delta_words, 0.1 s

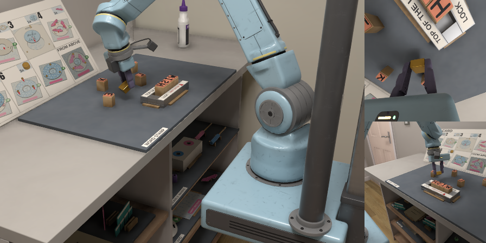R -148 507 1288, 20 97 16, 59 1 -81, 28. Camera 573, 0 44 90, 100 0 0

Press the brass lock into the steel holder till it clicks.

R right 18 up 6 near 5 tipaway 8 ccw 6 tipright 10 close 28
